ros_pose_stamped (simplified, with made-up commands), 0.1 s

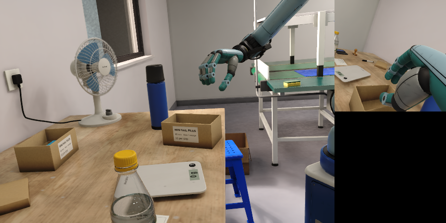R 541 288 907, -30 56 -77, 3 81 58, 30, tips 18 32 148, 25 80 149, 5 80 150, -15 80 145, -33 83 130. Camera -254 818 1062, 89 -38 -24, -42 -90 -10
pose: {position: {x: 0.5410, y: 0.2882, z: 0.9070}, orientation: {x: 0.032, y: -0.940, z: -0.305, w: 0.151}}
gripper: {position: 0.0298}
thumb: {thumb_x: 0.0175, thumb_y: 0.0320, thumb_z: 0.1482}
index: {index_x: 0.0249, index_y: 0.0796, index_z: 0.1492}
middle: {middle_x: 0.0049, middle_y: 0.0796, middle_z: 0.1496}
ring: {ring_x: -0.0148, ring_y: 0.0804, ring_z: 0.1447}
little: {little_x: -0.0329, little_y: 0.0826, little_z: 0.1299}

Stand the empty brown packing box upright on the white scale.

pose: {position: {x: 0.5456, y: 0.3023, z: 0.8936}, orientation: {x: 0.124, y: -0.947, z: -0.279, w: 0.098}}
gripper: {position: 0.0301}
thumb: {thumb_x: 0.0175, thumb_y: 0.0319, thumb_z: 0.1482}
index: {index_x: 0.0249, index_y: 0.0798, index_z: 0.1493}
middle: {middle_x: 0.0049, middle_y: 0.0798, middle_z: 0.1497}
ring: {ring_x: -0.0148, ring_y: 0.0811, ring_z: 0.1447}
little: {little_x: -0.0328, little_y: 0.0822, little_z: 0.1299}
